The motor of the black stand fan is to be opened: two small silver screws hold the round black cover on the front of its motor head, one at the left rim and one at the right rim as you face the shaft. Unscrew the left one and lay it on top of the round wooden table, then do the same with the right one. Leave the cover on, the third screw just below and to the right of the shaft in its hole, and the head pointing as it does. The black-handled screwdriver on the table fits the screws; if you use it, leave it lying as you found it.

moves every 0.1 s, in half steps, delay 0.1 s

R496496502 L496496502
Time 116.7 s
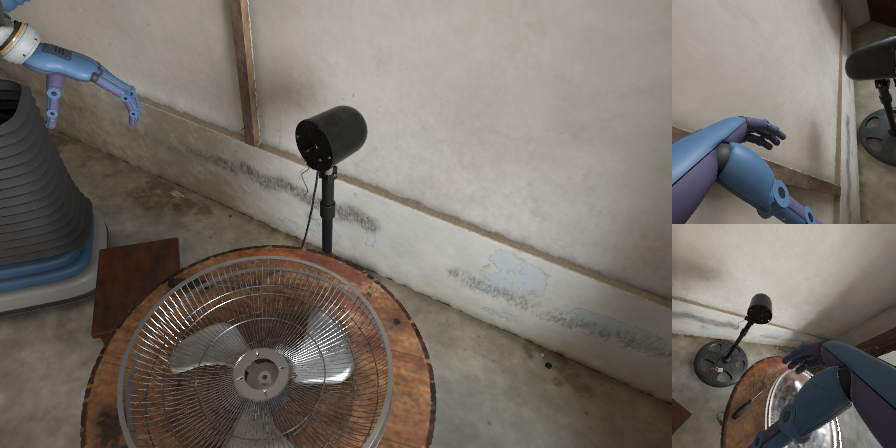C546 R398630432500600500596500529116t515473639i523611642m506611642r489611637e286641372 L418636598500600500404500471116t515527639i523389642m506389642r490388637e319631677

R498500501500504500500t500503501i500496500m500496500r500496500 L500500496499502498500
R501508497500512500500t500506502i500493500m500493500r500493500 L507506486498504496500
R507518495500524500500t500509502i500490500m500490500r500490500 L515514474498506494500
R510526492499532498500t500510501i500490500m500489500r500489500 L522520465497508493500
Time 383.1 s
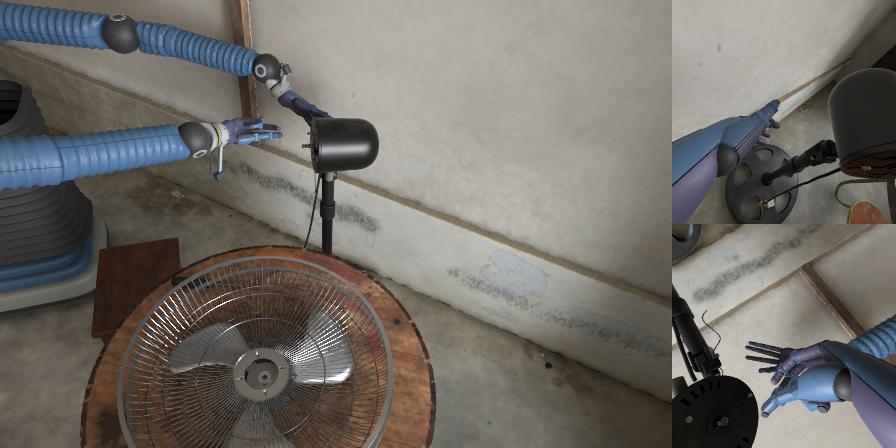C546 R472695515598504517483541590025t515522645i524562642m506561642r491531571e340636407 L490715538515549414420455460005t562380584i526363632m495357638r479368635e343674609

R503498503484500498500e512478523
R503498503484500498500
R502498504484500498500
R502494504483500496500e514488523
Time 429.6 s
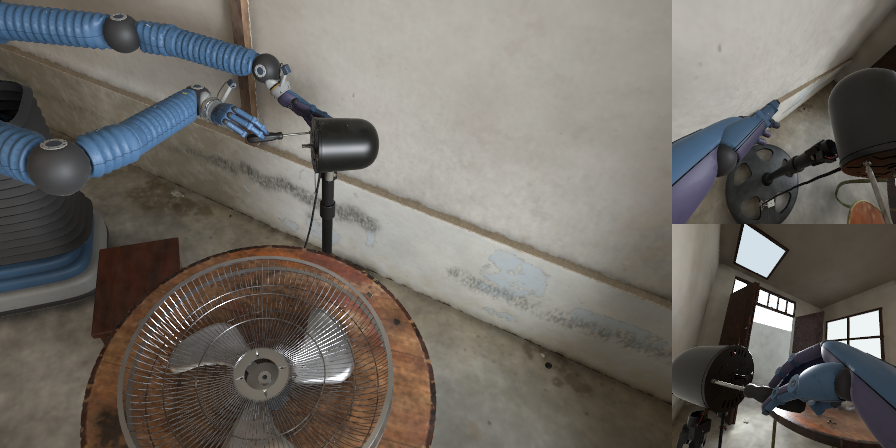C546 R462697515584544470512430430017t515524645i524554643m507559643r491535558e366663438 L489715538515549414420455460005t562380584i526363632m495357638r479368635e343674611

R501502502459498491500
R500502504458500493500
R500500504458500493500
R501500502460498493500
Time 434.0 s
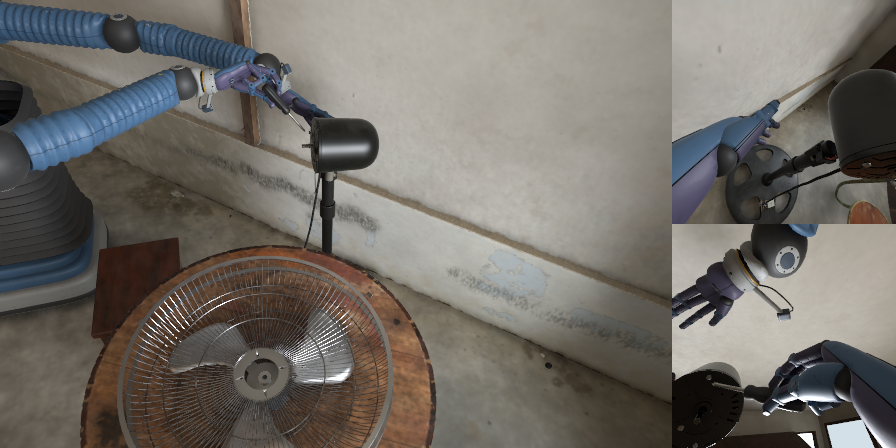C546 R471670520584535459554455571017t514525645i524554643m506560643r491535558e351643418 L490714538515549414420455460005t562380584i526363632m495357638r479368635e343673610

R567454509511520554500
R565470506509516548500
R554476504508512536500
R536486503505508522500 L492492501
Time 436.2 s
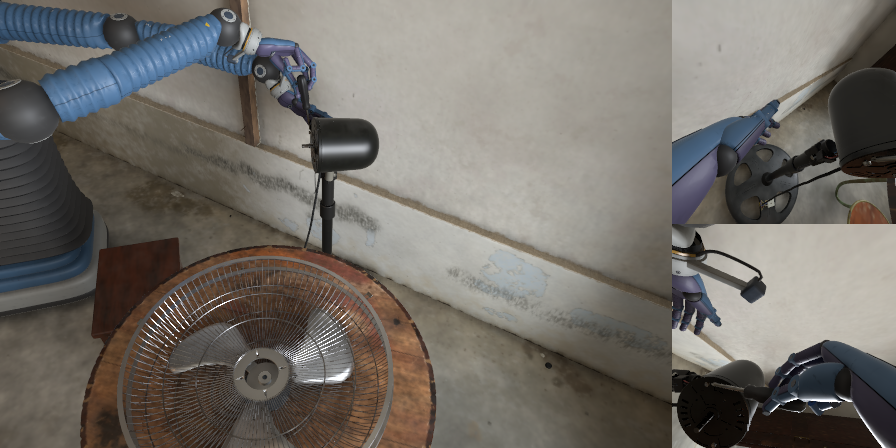C546 R489665522553571453579479558017t514525645i524554643m506560643r491535558e361631440 L490715538515549414420455460005t562380584i526363632m495357638r479368635e343674611

hold
R498496501
R498498501
R496498502
R496498502
R496498502
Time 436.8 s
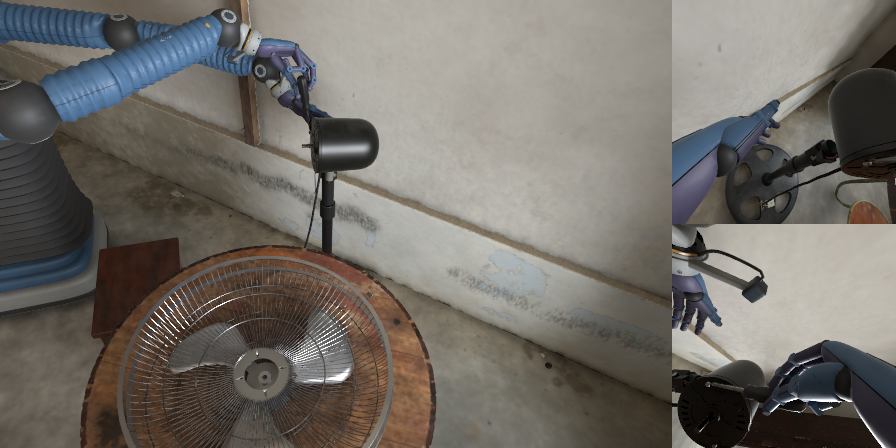C546 R489665522553571453579479558017t514525645i524554643m506560643r491535558e361631440 L490715538515549414420455460005t562380584i526363632m495357638r479368635e343674611

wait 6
R496496502
hold
hold
R496496500
hold
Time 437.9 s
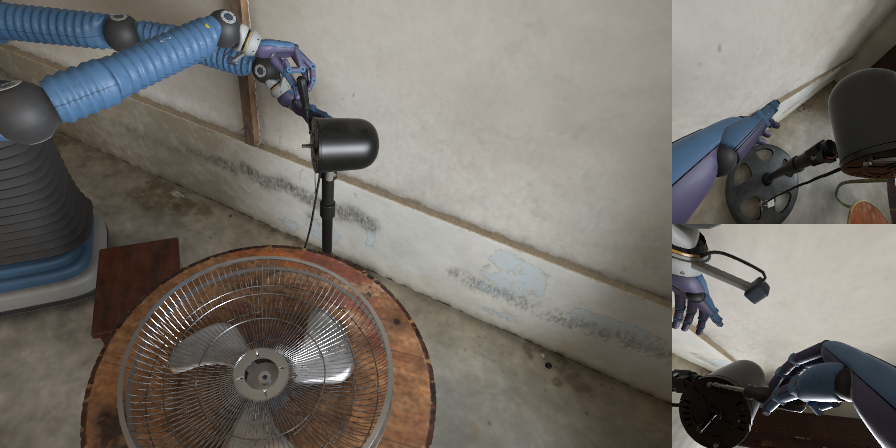C546 R488666522553571453579479558017t514525645i524554643m506560643r491535558e361631440 L490715538515549414420455460005t562380584i526363632m495357638r479368635e343674611

hold
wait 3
R499494503
R499492503
R499486503e504500509
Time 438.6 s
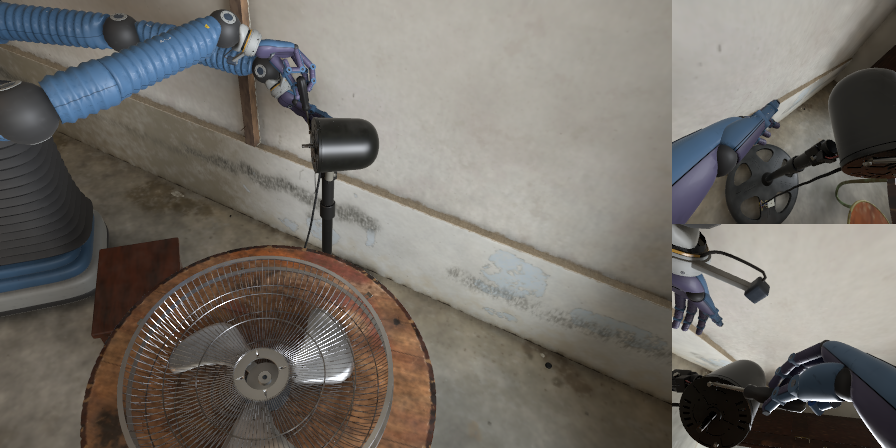C546 R488666522553571453579479558017t514525645i524554643m506560643r491535558e361631440 L490715538515549414420455460005t562380584i526363632m495357638r479368635e343674611

R496480500502500499500e499496503
R489476483514504503500
R483480464528510506500
R486490441548518511500
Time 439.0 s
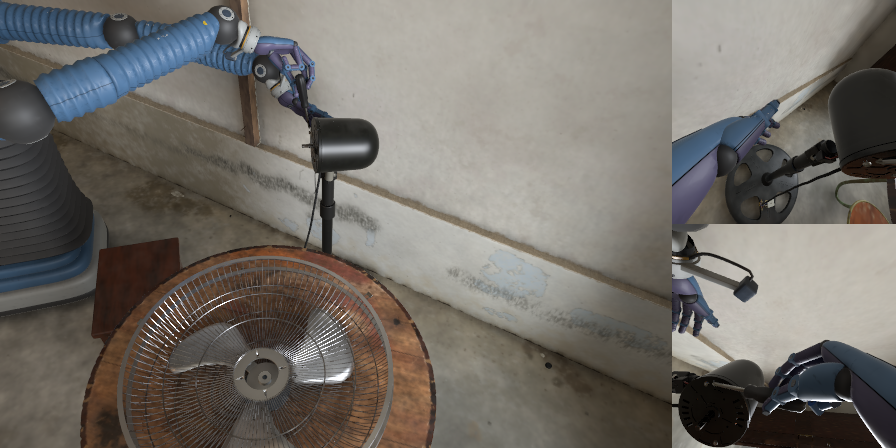C546 R487663519551574457581476554017t514525645i524554643m506560643r491535558e359630438 L490714538515549414420455460005t562380584i526363632m495357638r479368635e343673611

R494502427561524516500e481540443
R500512422566528518500e479542444 L492496501
R501520428566530518500e482542451 L492494501
R495528435564534519500
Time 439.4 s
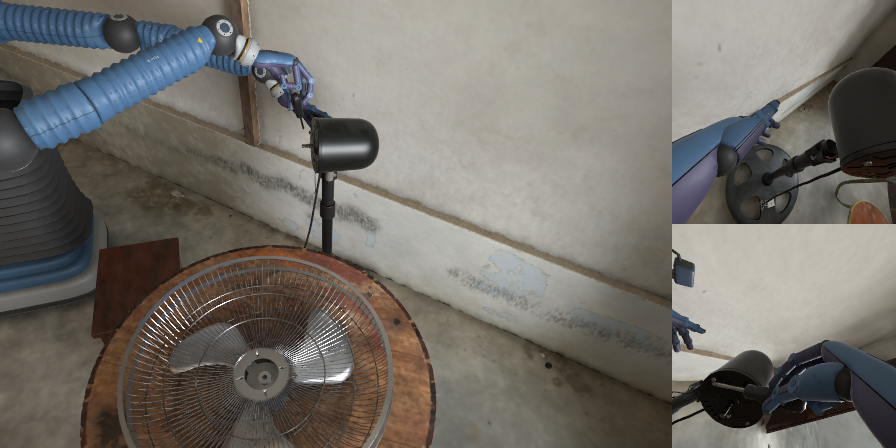C546 R486666506536592486591468526017t514525645i524554643m506560643r491535558e354637425 L490715538515549414420455460005t562380584i526363632m495357638r479368635e343674611

R488536440562536520500
R485542448560536521500 L491494504
R479544455559538521500e480544461
R473546461559540521500e477538460
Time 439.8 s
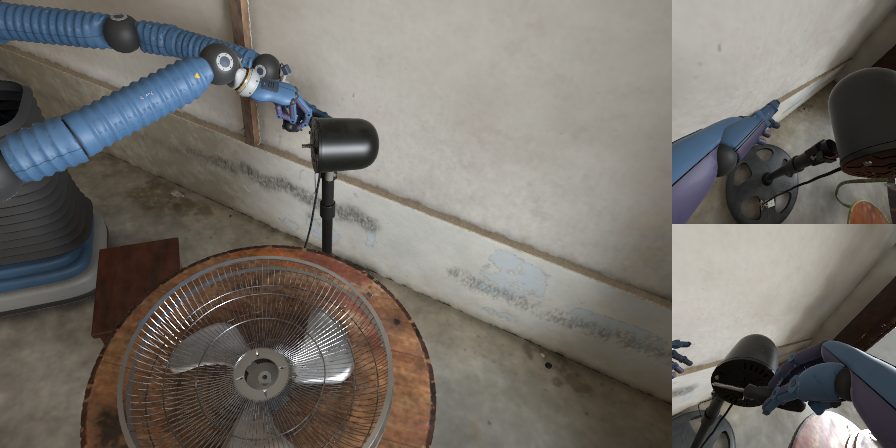C546 R483675495523595522597479488017t514525645i524554643m506560643r491535558e349646414 L489715538515549414420455460005t562380584i526363632m495357638r479368635e343674611

R470546469557540522500e473542461 L492494501
R465546478555542523500t504526498e471540462
R458550487555544523500e472538464
R454544498553546524500e477534471
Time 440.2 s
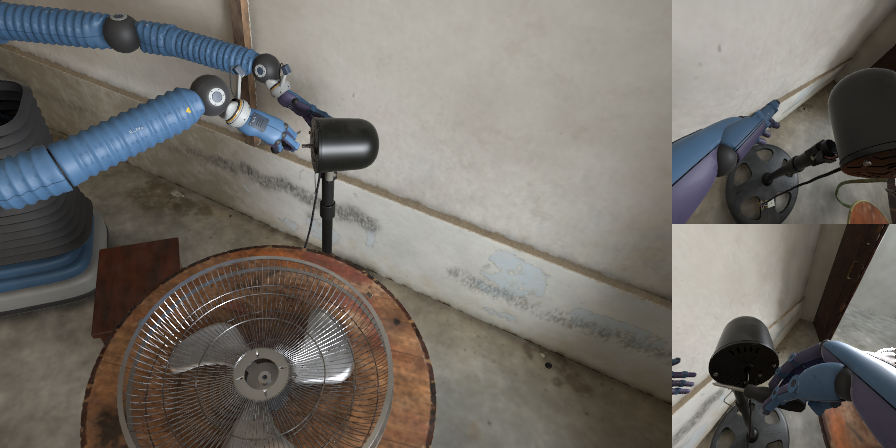C546 R476686491521582553589506455017t515525645i524554643m506559643r491535558e342654405 L490715538515549414420455460005t562380584i526363632m495357638r479368635e343674611

R451540507552546526500e476530473
R451536518551548524500e483524481
R452530526549550525500e485518485
R460530534547550526500
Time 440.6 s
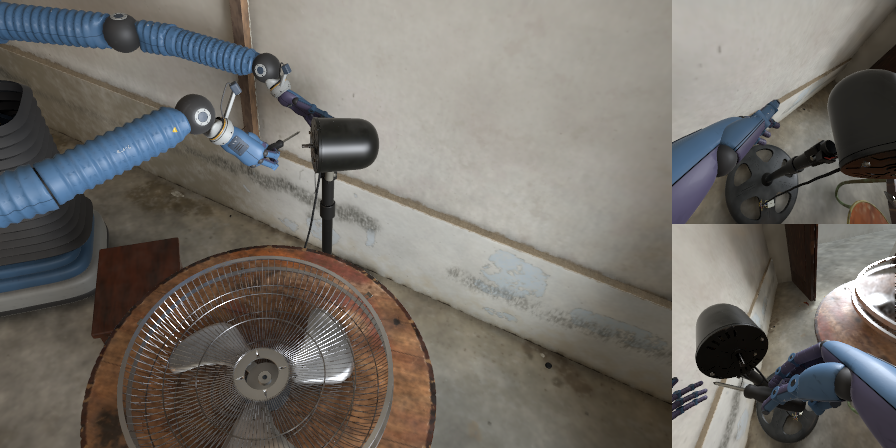C546 R467694494531562572565541436017t515525645i524554643m506559643r491535558e336659398 L490714538515549414420455460005t562380584i526363632m495357638r479368635e343673611

R467518542547550526500
R470512549546552527500
R475506554542550524500
R484500539528534516500
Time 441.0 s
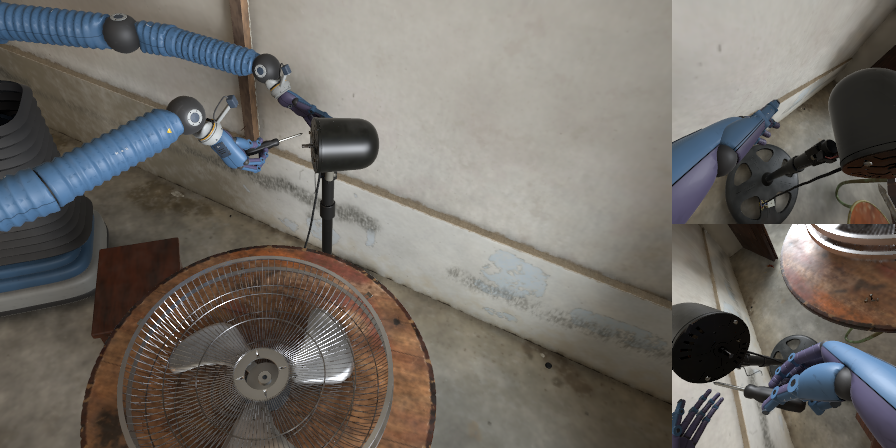C546 R461697503550543575530572438017t515525645i524554643m506559643r491535558e335662397 L490715538515549414420455460005t562380584i526363632m495357638r479368635e343674611

R492494518513516510500t502526497
R498492510506508504500
R498494510505506502500
R496494510503506503500 L492494501
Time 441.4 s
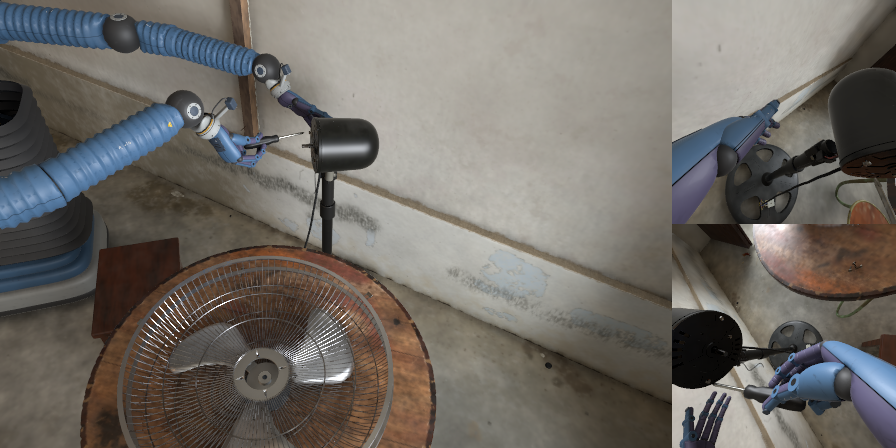C546 R461698507557539572517580443017t515525644i524554643m506560643r491535558e338663399 L490715538515549414420455460005t562380584i526363632m495357638r479368635e343674611

R495494509503506503500e508494508
R496494506505504502500e508494508
R497494508505506502500
R497496508503506503500
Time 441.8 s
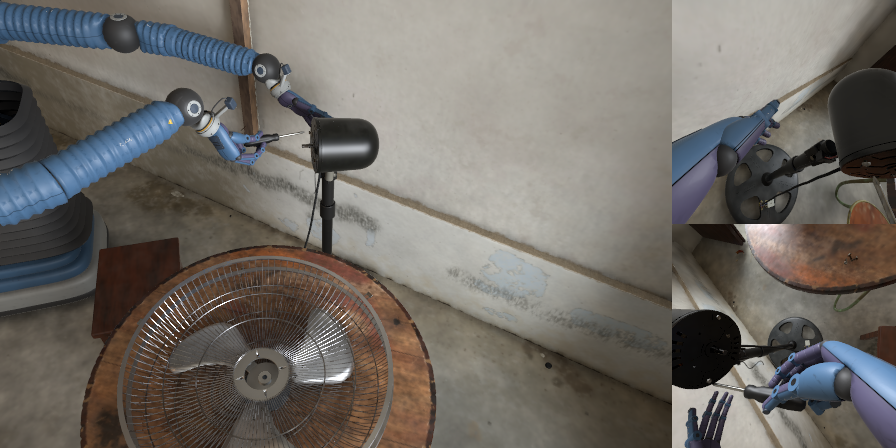C546 R460697508559538571513583445017t515525644i524554643m506560643r491535558e338662400 L489714538515549414420455460005t562380584i526363632m495357638r479368635e343674611

R498492510503506503500 L493494503
R496494510505506502500e510516509
R495496515e513544510
R495496515503504503500t501525498e517570515
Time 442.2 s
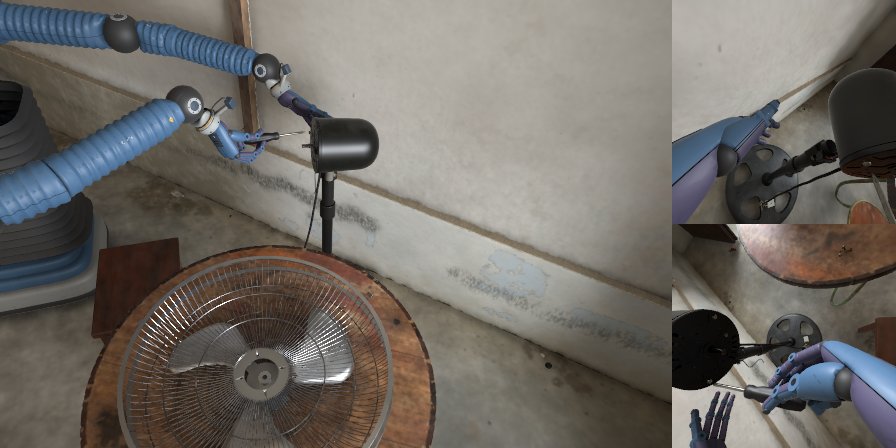C546 R460697510562537570509584447017t515525644i524554643m506560643r491535558e339662401 L489714538515549414420455460005t562380584i526363632m495357638r479368635e343674611

R497496508505506502500e512584513
R497492508505506502500e511590517
R497492514504506500500e515596526
R496494512504506500500e516600534
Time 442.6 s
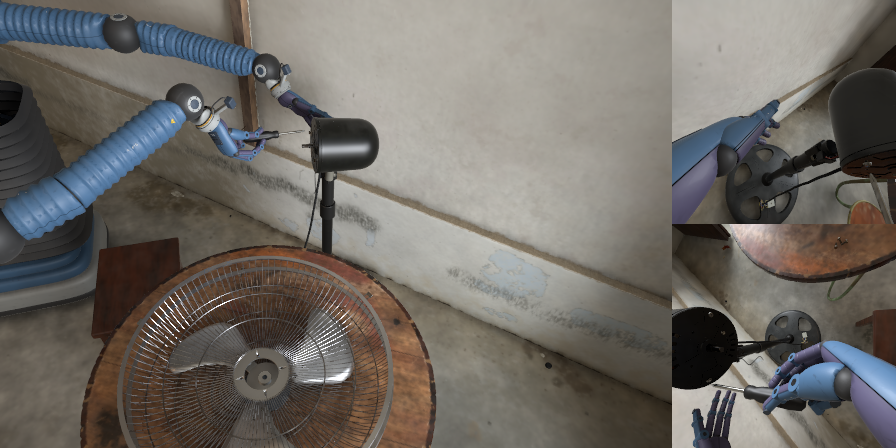C546 R460697512563536569506586450017t514525644i524554643m506560643r491535558e342678403 L490715538515549414420455460005t562380584i526363632m495357638r479368635e343674611

R499496503505508502500e509604533
R499492503505508502500e511588537
R498492505505506502500e511574537
R498492505505506502500e509568537
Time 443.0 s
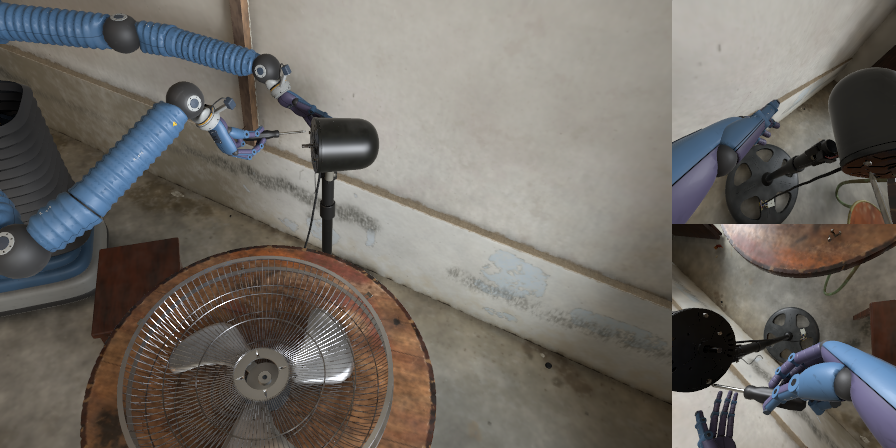C546 R460697513566535566502588452017t514525644i524554643m506560643r491535558e344697410 L490715538515549414420455460005t562380584i526363632m495357638r479368635e343674611

R497496503503506501500e504550526
hold
hold
hold
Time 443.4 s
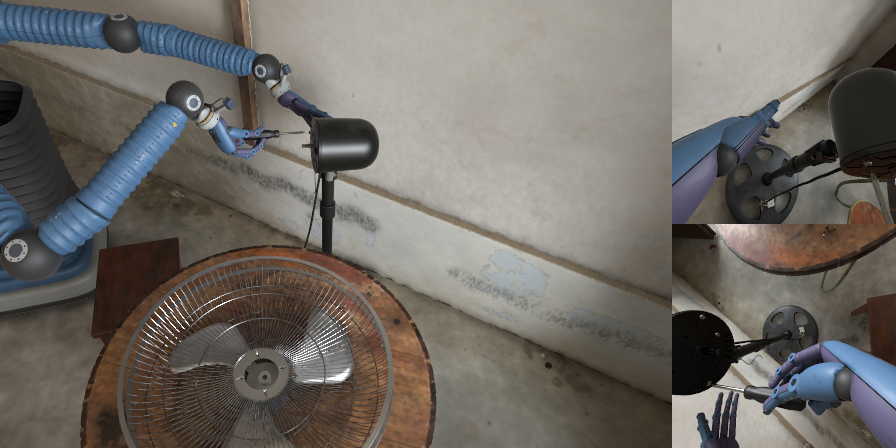C546 R460697514568535565499589454017t514525644i524554643m506560643r491535558e345706414 L490715538515549414420455460005t562380584i526363632m495357638r479368635e343674611

L492494501
R498496501
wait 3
R503496503
R510498502
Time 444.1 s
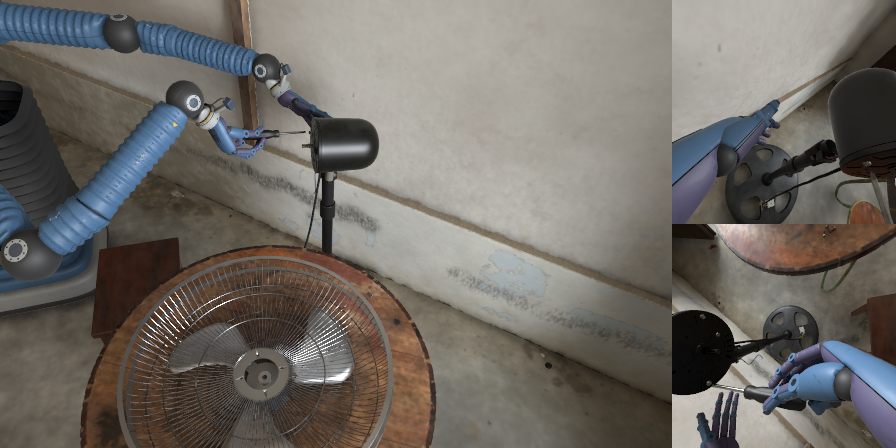C546 R460697514568535565499589454017t514525644i524554643m506560643r491535558e345706414 L490715538515549414420455460005t562380584i526363632m495357638r479368635e343674611

R507500501
hold
hold
L491494504
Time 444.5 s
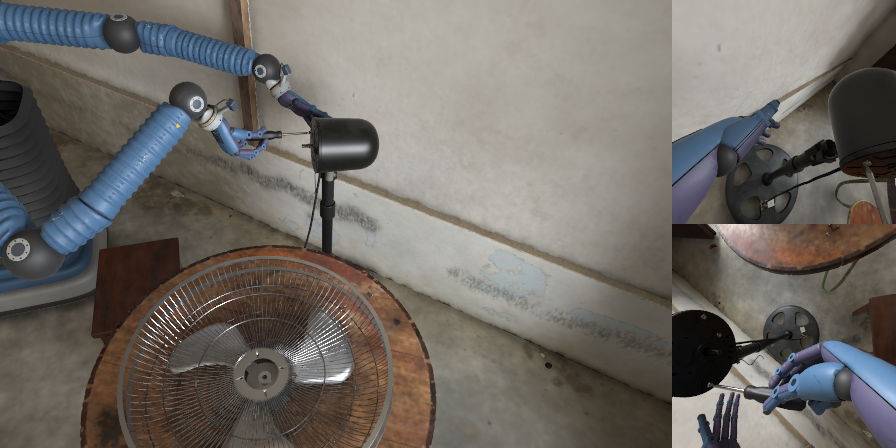C546 R462697514568535565499589454017t514525644i524554643m506560643r491535558e346706415 L490715538515549414420455460005t562380584i526363632m495357638r479368635e343674611

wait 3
R498494501
hold
R498494501t503525498i497489495m500485493
R498494501
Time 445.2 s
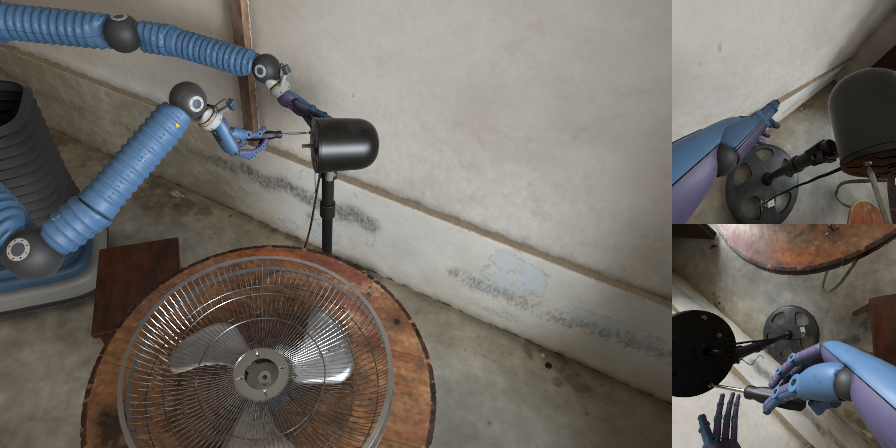C546 R462697514568535565499589454017t514525644i524554643m506560643r491535558e346706415 L489715538515549414420455460005t562380584i526363632m495357638r479368635e343674611

R500494500
R501494502
hold
hold
hold
